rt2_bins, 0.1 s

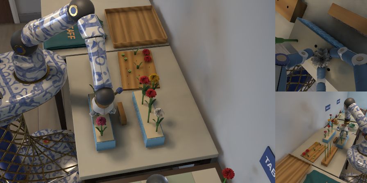R 257 -295 83, 17 48 -86, -29 -81 -51, 37, tips 0 -26 146, 24 14 147, -23 13 146. Base. Camera -184 -1195 1225, 40 57 -72, 84 -54 4

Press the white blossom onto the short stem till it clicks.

0 128 128 132 126 127 128 215 128 128 128 128 128 128 128 128 128 128 128 128
